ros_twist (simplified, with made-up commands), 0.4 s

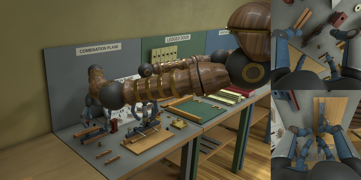R 722 114 111, 0 0 -100, -79 61 0, 42, tips 0 -31 179, 33 -8 179, 0 30 179, -31 -1 179. L 834 354 115, 0 0 -100, 13 -99 0, 129, tips 0 75 179, 74 0 179, 0 -74 179, -74 0 179. Base. Camera -266 896 728, 76 -55 -33, -58 -81 1

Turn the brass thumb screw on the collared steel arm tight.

right_twist: {linear: {x: -0.057, y: 0.009, z: -0.001}, angular: {x: 0.00, y: 0.00, z: 0.00}}
right_gripper: {position: 0.042}
right_thumb: {thumb_x: 0.000, thumb_y: 0.000, thumb_z: 0.000}
right_index: {index_x: -0.003, index_y: 0.012, index_z: -0.002}
right_middle: {middle_x: 0.000, middle_y: 0.000, middle_z: 0.000}
right_ring: {ring_x: 0.000, ring_y: 0.000, ring_z: 0.000}
left_twist: {linear: {x: 0.000, y: 0.000, z: 0.000}, angular: {x: 0.00, y: 0.00, z: 0.00}}
left_gripper: {position: 0.129}
left_thumb: {thumb_x: 0.000, thumb_y: 0.000, thumb_z: 0.000}
left_index: {index_x: 0.000, index_y: 0.000, index_z: 0.000}
left_middle: {middle_x: 0.000, middle_y: 0.000, middle_z: 0.000}
left_ring: {ring_x: 0.000, ring_y: 0.000, ring_z: 0.000}
cmd_vel: {linear: {x: 0.000, y: 0.000}, angular: {z: 0.000}}
